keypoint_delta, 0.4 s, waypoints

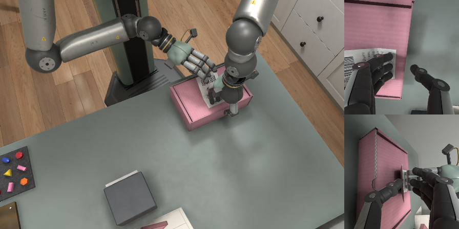R 108 724 480, 78 43 -47, 22 -88 -43, 12, tips 0 -6 143, 23 30 147, 0 24 142, -23 31 147. L 162 745 379, -1 100 1, 43 1 -90, 36, tips 0 27 145, 23 -26 147, 0 -26 147, -23 -26 147. Base. Camera 835, 0 91 42, 100 0 0

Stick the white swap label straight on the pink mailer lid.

R495498505499504502502494497t500501500i500500500m500507502r500500500 L500507501502500494498501502t500500500i500500501m500499501r500498501 B500500500
